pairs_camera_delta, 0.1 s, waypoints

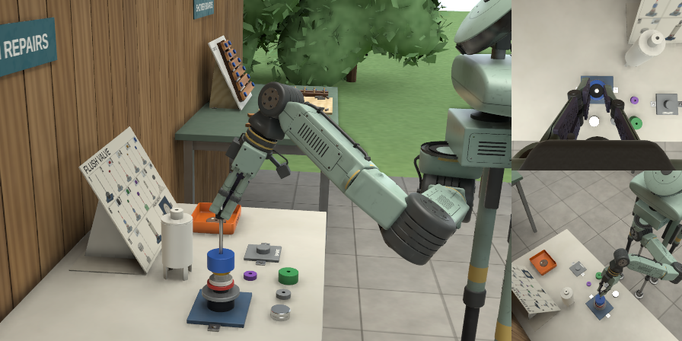R -65 71 1320, -47 83 30, 12 -28 95, 22. Base. Camera 691, 2 -96 -29

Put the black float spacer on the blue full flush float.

position x=-1 y=+29 z=+9 rotation rx=+0.2 ry=+0.2 rz=-0.2 grip=-10 | base forward=+0 left=+1 turn_left=+0.0
